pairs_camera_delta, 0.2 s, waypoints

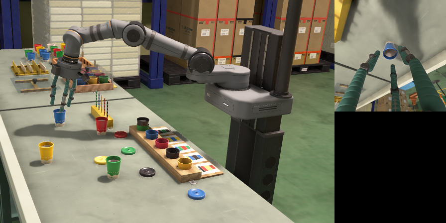R -448 -29 1800, -27 89 37, 29 45 -85, 64. Base. Camera 706, 6 -94 -34

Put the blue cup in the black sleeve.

position x=-1 y=+1 z=+1 rotation rx=-0.1 ry=-0.1 rz=+0.3 | base forward=+0 left=+0 turn_left=+0.0
